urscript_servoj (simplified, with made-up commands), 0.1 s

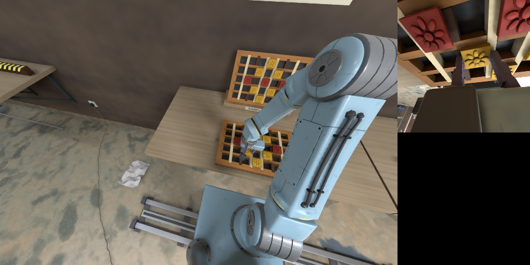R joints 2 27 13 138 -27 20 27, 391 56 40, -1 -1 -100, -1 -100 1, 43. Torso joints 528. Base. Camera 10 202 656, 57 14 -81, 24 -97 0
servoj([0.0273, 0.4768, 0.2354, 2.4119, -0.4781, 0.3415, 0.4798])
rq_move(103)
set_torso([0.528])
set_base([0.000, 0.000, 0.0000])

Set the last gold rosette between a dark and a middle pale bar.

servoj([0.0310, 0.4781, 0.2383, 2.4123, -0.4762, 0.3406, 0.4765])
rq_move(136)
